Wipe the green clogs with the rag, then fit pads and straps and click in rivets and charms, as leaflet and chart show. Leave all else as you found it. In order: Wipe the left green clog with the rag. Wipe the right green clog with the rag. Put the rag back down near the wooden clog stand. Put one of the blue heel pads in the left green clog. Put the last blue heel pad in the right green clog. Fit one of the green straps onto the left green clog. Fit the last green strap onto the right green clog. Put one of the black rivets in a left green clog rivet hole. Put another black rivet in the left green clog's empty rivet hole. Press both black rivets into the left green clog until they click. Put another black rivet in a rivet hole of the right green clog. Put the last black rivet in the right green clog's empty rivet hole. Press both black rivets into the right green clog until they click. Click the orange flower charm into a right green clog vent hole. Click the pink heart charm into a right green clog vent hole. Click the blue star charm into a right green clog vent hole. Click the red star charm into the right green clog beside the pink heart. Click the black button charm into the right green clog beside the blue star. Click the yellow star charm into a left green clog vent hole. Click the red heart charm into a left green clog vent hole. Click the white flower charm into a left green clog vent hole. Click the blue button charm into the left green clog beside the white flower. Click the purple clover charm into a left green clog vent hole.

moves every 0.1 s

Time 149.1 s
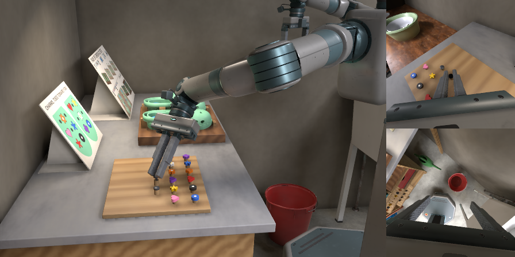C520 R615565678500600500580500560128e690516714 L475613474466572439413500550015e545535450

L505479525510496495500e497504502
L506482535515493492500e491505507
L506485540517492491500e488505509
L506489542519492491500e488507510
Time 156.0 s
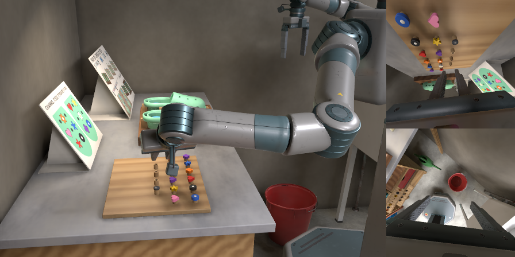C520 R616565678500600500580500560128e690516714 L478603479478561576404500473028e576568441

L496519447501496500500
L497519458501497500500
L498517469
L499511482
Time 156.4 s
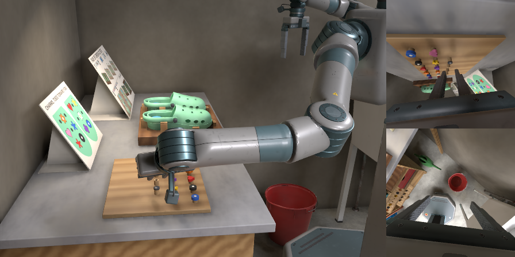C520 R615565678500600500580500560128e690516714 L477610465476559577405501470028e573568442

hold
hold
hold
hold
L501504500500499501500
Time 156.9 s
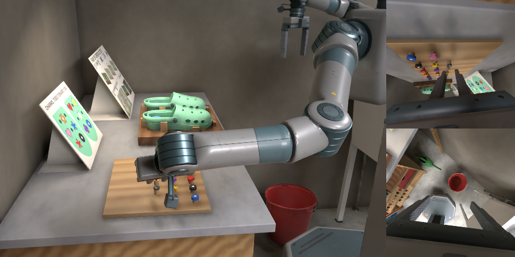C520 R616565679500600500580500560128e691516714 L476610464476560576405501470028e572568442

L501509500500498501500
L502511500
L502510500
L501506500
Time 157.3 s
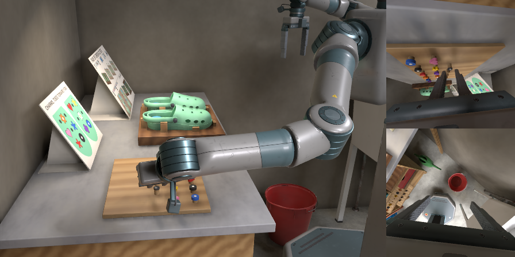C520 R616565678500600500580500560128e690516714 L477614464474560576405500468028e574570442

hold
hold
hold
L501499500500500500473
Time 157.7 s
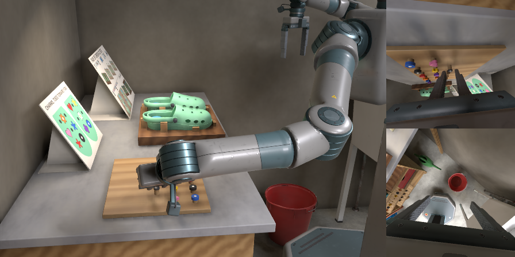C520 R615565678500600500580500560128e690516714 L476615464474560576405500468028e573570442

hold
hold
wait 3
L501497500
L501491500499500500500
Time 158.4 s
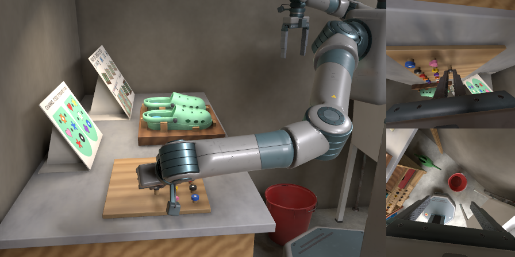C520 R615565678500600500580500560128e690516714 L476615464474560576405500468015e573570442

L499482502
L493473507497501499500
L486467515494501499500e487481498
L479463525491502497500
